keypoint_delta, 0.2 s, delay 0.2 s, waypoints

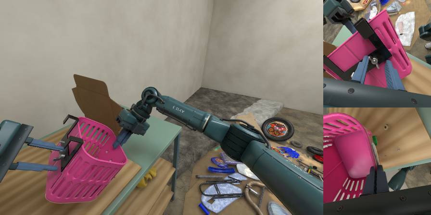R -156 340 346, -59 71 -39, 59 71 39, 2. L -268 272 230, 59 71 39, -10 54 -83, 34. Base. Camera 504, 0 48 88, 100 0 0

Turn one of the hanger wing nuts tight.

R499499498502505506497498503 L514503474504500492496501504 B500500500
